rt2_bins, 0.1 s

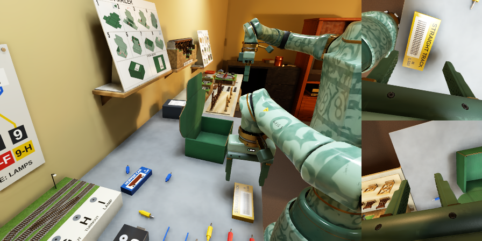R 405 -261 251, 0 1 -100, 0 100 1, 44. L 362 271 88, 0 0 -100, 99 11 0, 78. Base. Camera 388 749 465, 29 -86 -42, -95 -33 1

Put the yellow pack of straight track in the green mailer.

0 128 128 128 128 128 128 153 128 128 128 128 128 128 73 128 128 128
